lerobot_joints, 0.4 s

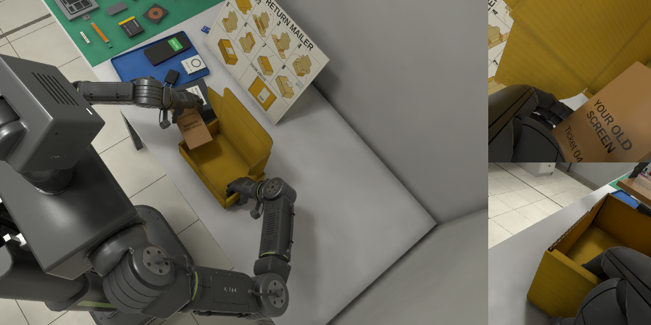R joints 41 38 -68 84 95 -69 -62, 396 -116 775, -28 -3 -96, -12 99 0, 17, tips 13 24 105, 17 54 106, 3 54 105, -11 55 102, -23 56 92. L joints 4 37 -29 130 14 -79 36, 416 164 871, 1 0 -100, -99 15 -1, 72, tips 13 4 105, 18 -80 105, 3 -82 105, -11 -82 102, -23 -75 92. Torso joints 761. Base. Camera 121 -323 1934, 30 23 -93, 79 -60 11
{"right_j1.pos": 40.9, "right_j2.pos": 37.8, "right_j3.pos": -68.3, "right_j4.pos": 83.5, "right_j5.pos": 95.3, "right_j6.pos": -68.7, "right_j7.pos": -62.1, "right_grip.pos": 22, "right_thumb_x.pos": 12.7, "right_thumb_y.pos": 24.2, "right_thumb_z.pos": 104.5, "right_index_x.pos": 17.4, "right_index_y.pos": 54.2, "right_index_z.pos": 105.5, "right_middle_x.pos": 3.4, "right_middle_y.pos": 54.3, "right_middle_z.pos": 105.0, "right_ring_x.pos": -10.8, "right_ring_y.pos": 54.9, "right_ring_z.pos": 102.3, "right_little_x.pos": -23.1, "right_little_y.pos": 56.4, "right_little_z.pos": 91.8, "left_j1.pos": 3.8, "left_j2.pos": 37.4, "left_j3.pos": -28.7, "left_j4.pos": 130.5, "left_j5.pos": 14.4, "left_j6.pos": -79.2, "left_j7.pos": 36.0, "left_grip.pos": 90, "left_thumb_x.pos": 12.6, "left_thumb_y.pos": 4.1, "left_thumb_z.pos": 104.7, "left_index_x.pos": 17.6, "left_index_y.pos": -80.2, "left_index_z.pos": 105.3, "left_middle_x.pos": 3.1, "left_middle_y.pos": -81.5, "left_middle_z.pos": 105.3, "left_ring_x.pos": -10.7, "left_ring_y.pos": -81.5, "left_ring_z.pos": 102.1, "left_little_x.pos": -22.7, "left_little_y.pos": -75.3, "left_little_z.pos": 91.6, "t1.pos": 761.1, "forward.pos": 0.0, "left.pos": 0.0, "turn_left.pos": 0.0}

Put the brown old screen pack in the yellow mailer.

{"right_j1.pos": 40.8, "right_j2.pos": 37.9, "right_j3.pos": -68.3, "right_j4.pos": 83.7, "right_j5.pos": 95.4, "right_j6.pos": -68.6, "right_j7.pos": -62.2, "right_grip.pos": 21, "right_thumb_x.pos": 12.5, "right_thumb_y.pos": 23.9, "right_thumb_z.pos": 104.7, "right_index_x.pos": 17.3, "right_index_y.pos": 54.2, "right_index_z.pos": 105.6, "right_middle_x.pos": 3.4, "right_middle_y.pos": 53.7, "right_middle_z.pos": 104.8, "right_ring_x.pos": -10.7, "right_ring_y.pos": 54.5, "right_ring_z.pos": 102.2, "right_little_x.pos": -23.1, "right_little_y.pos": 56.1, "right_little_z.pos": 91.8, "left_j1.pos": 42.1, "left_j2.pos": 36.9, "left_j3.pos": -76.4, "left_j4.pos": 122.5, "left_j5.pos": 13.6, "left_j6.pos": -82.4, "left_j7.pos": 72.0, "left_grip.pos": 71, "left_thumb_x.pos": 12.3, "left_thumb_y.pos": -11.6, "left_thumb_z.pos": 106.4, "left_index_x.pos": 17.5, "left_index_y.pos": -70.1, "left_index_z.pos": 106.2, "left_middle_x.pos": 4.1, "left_middle_y.pos": -78.5, "left_middle_z.pos": 105.3, "left_ring_x.pos": -9.7, "left_ring_y.pos": -77.5, "left_ring_z.pos": 102.1, "left_little_x.pos": -22.8, "left_little_y.pos": -76.5, "left_little_z.pos": 91.6, "t1.pos": 761.1, "forward.pos": 0.0, "left.pos": 0.0, "turn_left.pos": 0.0}
